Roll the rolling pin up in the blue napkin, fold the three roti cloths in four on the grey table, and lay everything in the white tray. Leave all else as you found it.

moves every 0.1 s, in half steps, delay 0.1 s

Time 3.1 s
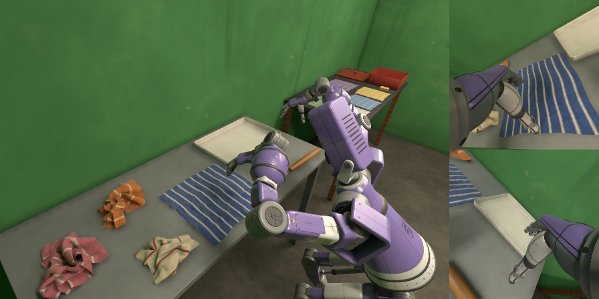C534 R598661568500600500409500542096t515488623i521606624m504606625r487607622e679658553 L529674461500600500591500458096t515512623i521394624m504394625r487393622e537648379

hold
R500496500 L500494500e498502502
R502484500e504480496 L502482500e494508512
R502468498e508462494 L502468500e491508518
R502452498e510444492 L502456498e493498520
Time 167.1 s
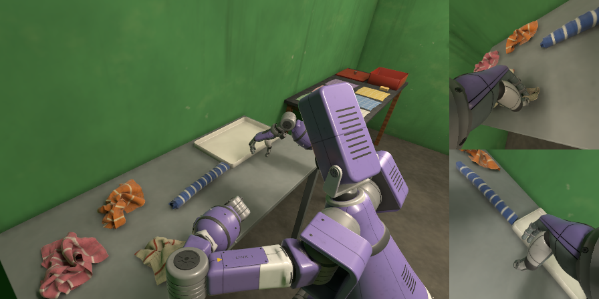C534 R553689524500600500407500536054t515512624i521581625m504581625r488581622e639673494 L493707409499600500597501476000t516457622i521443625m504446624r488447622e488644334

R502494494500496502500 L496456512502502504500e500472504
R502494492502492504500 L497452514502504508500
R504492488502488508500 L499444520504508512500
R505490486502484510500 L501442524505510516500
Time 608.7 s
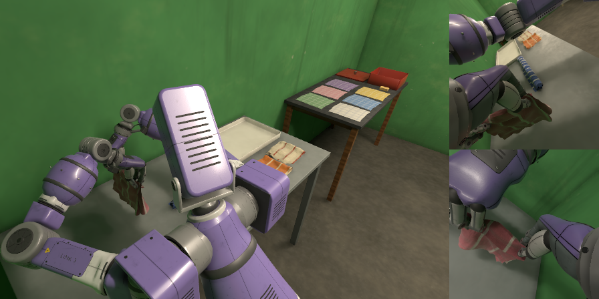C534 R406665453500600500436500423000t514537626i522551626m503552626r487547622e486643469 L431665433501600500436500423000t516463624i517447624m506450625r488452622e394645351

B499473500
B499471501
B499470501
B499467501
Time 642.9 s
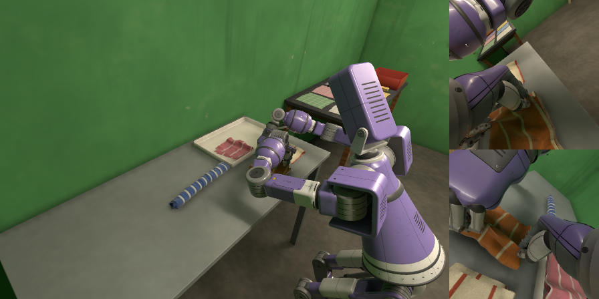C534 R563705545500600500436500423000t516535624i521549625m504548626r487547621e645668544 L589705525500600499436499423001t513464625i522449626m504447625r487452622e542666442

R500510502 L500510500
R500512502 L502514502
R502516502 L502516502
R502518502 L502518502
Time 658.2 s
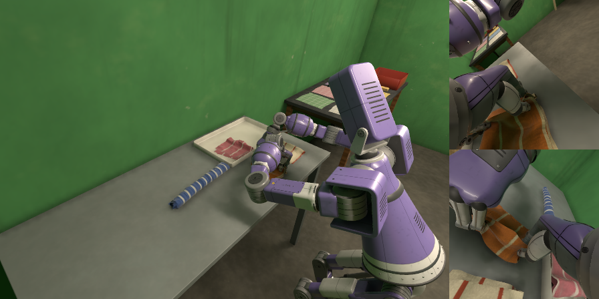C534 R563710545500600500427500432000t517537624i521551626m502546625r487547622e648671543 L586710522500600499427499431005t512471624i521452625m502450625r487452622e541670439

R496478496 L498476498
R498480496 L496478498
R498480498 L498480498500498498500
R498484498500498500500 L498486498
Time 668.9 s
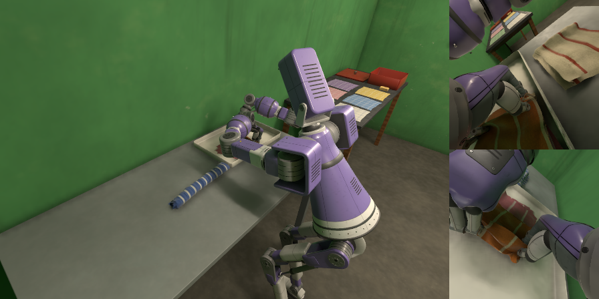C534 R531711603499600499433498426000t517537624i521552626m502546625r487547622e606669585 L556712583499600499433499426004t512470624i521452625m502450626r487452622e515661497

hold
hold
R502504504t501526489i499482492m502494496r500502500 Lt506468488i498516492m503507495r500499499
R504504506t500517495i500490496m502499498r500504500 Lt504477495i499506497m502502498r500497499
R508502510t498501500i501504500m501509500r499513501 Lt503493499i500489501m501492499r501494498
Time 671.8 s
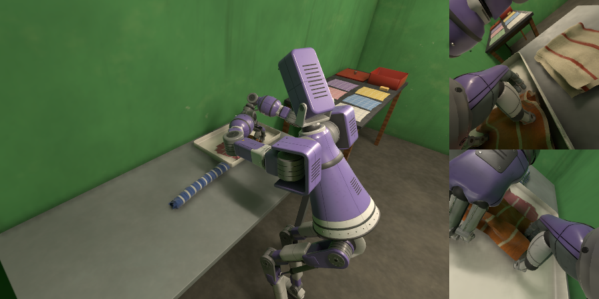C534 R536712609498600499433498426057t514511624i521583625m504583625r487583622e608668586 L560712586499600499433499425063t515494624i521416626m504416625r488416622e519661501

R500494500t501498500i500501500m500501500r500501500 L500494500t500500499i500499500m500499500r500499500
R500486500i500502500m500502500r500502500 L500486500
R500476500t500498500 L500476500t500499500i500499500m500499500r500499500
R500470500 L500470500t500498501
R500466498t500499500 L498464500
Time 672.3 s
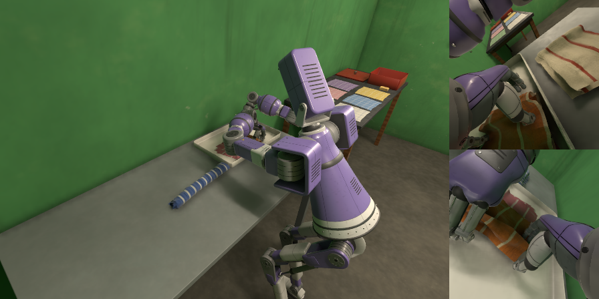C534 R536709609498600499433498426060t515509624i521585625m504585625r487585622e608667586 L560710586499600499433499425063t515493624i521415626m504415625r488415622e519660501

R498464498 L498462498e492468502
R494460494500498498500 L496458496500498500500e488456500
R492454490 L496454494e486458495
R489454484500496498500 L494452490500498498500e484470491
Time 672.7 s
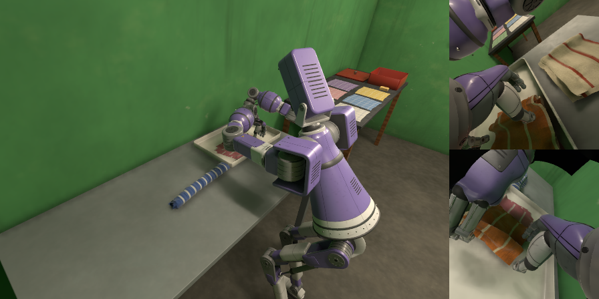C534 R535702608499600499433499425061t515509624i521585625m504585625r487585622e607664587 L559702586499600499434498425062t515492625i521415626m504415625r488415622e517654501

R487452481500496498500 L492450488500496498500
R487458481500496498500 L490454490
R489466486 L494464492500498500500
R494482492500498500500 L496480496500498500500
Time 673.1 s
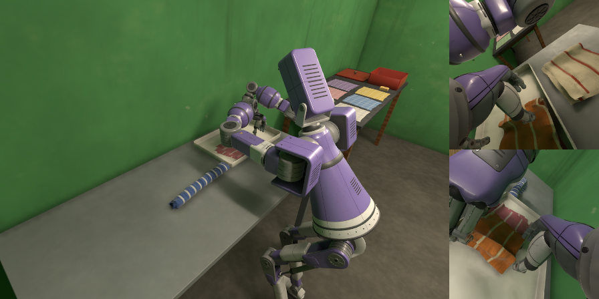C534 R533692605500600499435500424061t515509624i521585625m504585625r487585622e605661587 L558692584500600500435499424062t515492625i521415626m504415625r488415622e514648499

hold
hold
hold
R500500500
R500502500 L500502500r500501500
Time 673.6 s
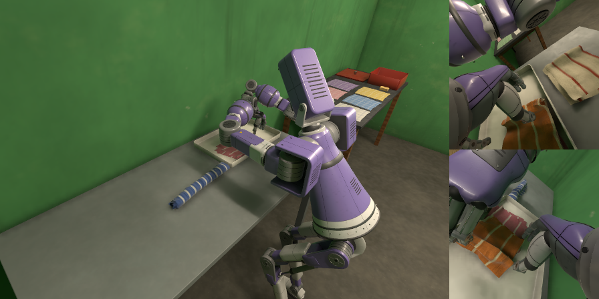C534 R532690604500600499436500423061t515509624i521585625m504585625r487585622e604660587 L557690583500600500436499423062t515492625i521415626m504415625r488415622e513647498

R502508502500504500500 L496508504500502498500t500495500i500502500m500502500
R506516504500508500500r500499500 L492518508500504498500t500498500r500502500
R510524506500512502500t500505500i500497500m500498500 L486526511500506500500t500496500i500502500r500503500
R512532506500514502500t500502500i500498500r500498500 L483532513502508500500t500487498i500508499m500505499r500504500
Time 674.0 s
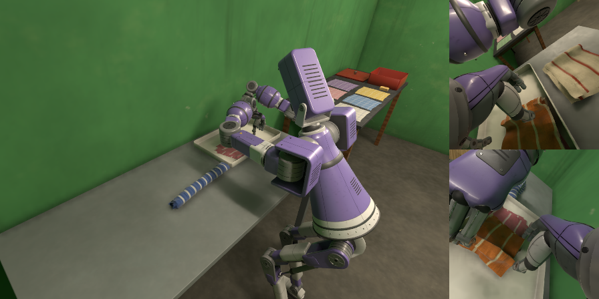C534 R533692604500600499433500425061t515509624i521585625m504585625r487585622e605661587 L556692584501600500435500424057t515489625i521417626m504417625r488416622e514649498

R512536506500514500500t500506500i500497500r500498500 L483534513502506500500t500497500i500504500m500504500
R508534504500512500500t501513499i500492500m500495500r500497500 L486536511500506500500t500492500i500505500m500504500r500504500
R506532502500508502500t500502500i500498500m500499500 L488534510t500503500i500501500r500502500
R504532502t500508499i500494499m500495499r500497500 L492534508500502500500t500497500i500503500r500504500
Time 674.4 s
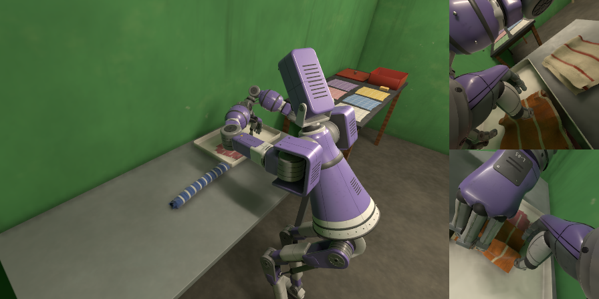C534 R535699605500600500427499432046t516518624i521579625m504581626r487582622e611665588 L553699587501600500431500428044t515481624i521422625m504421625r488420622e516653500

R502532500500502500500t499495500i500501500m500499500 L492532506t500491498i500507499m500503499
R500532498t500498500i499500500m500498500r500497500 L494532504t500501500i500500501m500501500r500503500
R500532498i500501500 L496532504t500496500i500503500m500502500e506512502
R500530500i500499500m500498500r500498500 L498530504t500503501i500500501r500503500e506508502
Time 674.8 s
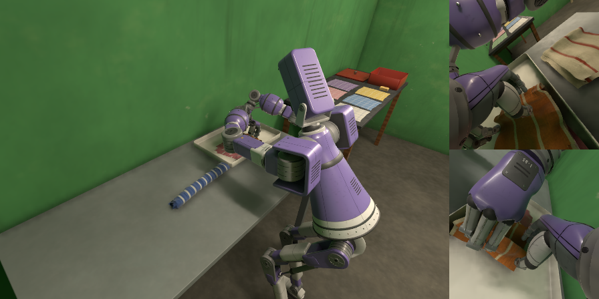C534 R535706605499600499426499433047t515516624i521578625m504579625r487579622e612669587 L552706588501600500431500428039t515478624i521426626m504423625r488424622e517657500

R500524500t500504500i500498500m500499500 L498524502t500499500i500502499m500500501r500505500
R502520500t500501500i500499500m500498500r500499500 L498520500t500494499i500505499m500502500r500506500
R500514500t500504500i500498500 L500514500t500501500i500501500m500504500r500501500
R500512500t500499500i500501500m500499500r500499500 L500510500t500495499i500504499m500502499r500503500
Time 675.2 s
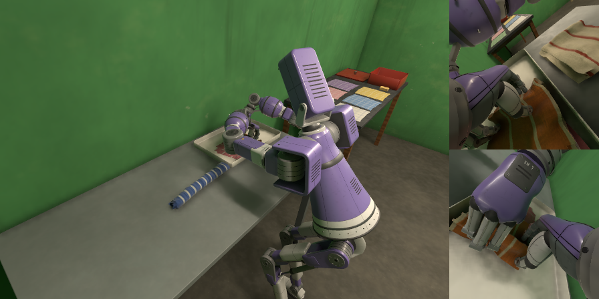C534 R536710605499600499426499433044t515518624i521577625m504577625r487578622e613671586 L551711588500600500431500428033t515475624i521430625m504425625r488429622e518659501

R500508500i500500501 L500508500t501488498i500508499m500504499r500503500
R500504500i500500501 Lt501483496i500510498m500504499
R500502500i500499500 Lt501488497r500503500
Lt500497500i500503500m500503500r500504500
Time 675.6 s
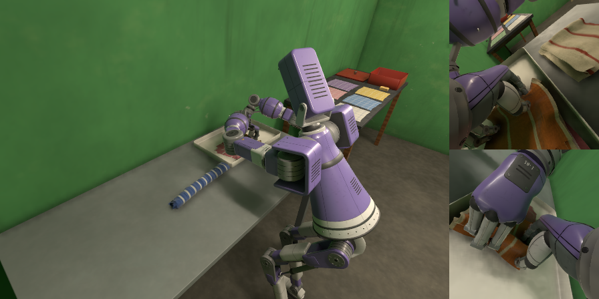C534 R535712605499600499426499433044t515517624i521576626m504577625r487577622e613672586 L551712588501600500431500428015t516463621i521438624m504429624r488432622e518660501

Lt500504502i500500501r500504500
Lt499505502i500499501r500503500
Lt499504502r500503500
Lt500503501
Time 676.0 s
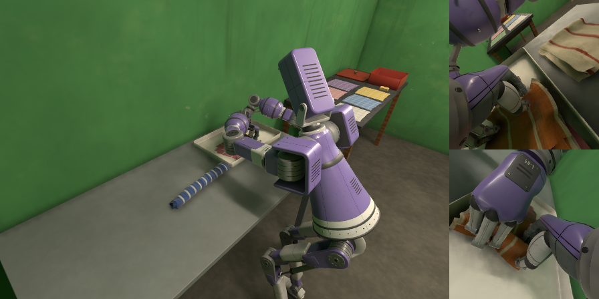C534 R535712605499600499426499433044t515517624i521576625m504577625r487577622e613672586 L551712588500600500431500428016t515466623i521438624m504431624r488437622e518660501

Lt500502501m500501501r500502500
Lt500502501i500499501
hold
Lt500501500r500502500
Li500501500m500501500
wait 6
Lt500501500i500499500
Lt500504500i500496500m500498500r500496500
Lt500508500i500492500m500496500r500491500
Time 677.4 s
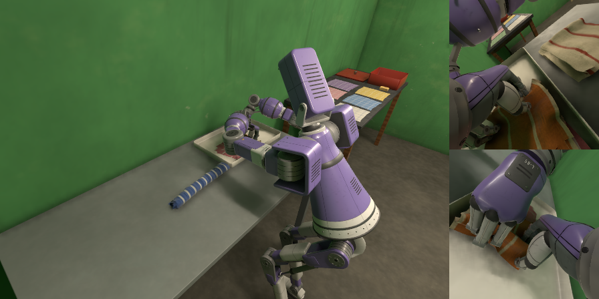C534 R536712605499600499426499433044t515517624i521576625m504577625r487577622e613672586 L551712588500600500431500428019t515469624i521438625m504433625r488440622e518660501

Lt500509500i500491500m500495500r500488500
hold
hold
hold
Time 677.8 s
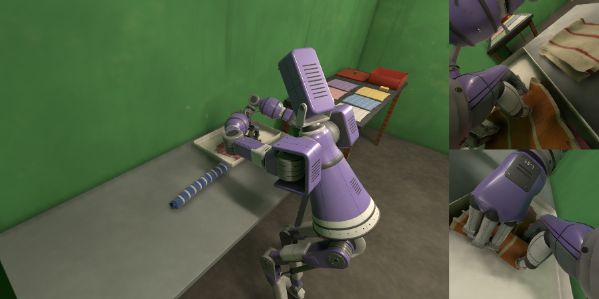C534 R536712605499600499426499433044t515517624i521576625m504577625r487577622e613672586 L551712588500600500431500428034t515478624i521429625m504428625r488429622e518660501

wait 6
L500502498
R500502500 L500504500
R500506500 L500506500
R500508500 L500506500
